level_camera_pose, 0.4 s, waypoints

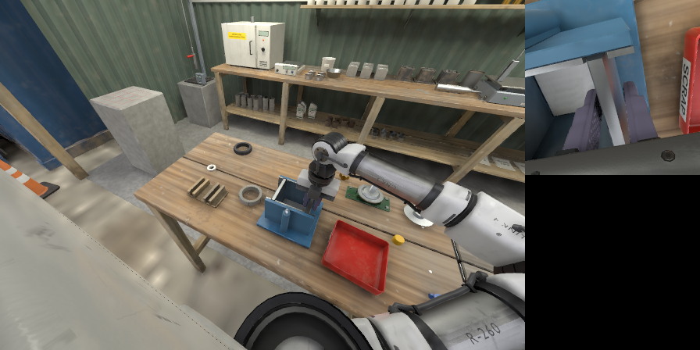R 159 471 348, -1 100 0, 89 1 -45, 23. Base. Camera 561, 0 69 72, 100 0 0
R540618337499600500589501455023 B500500500

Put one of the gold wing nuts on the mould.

R540618337499600500589501455033
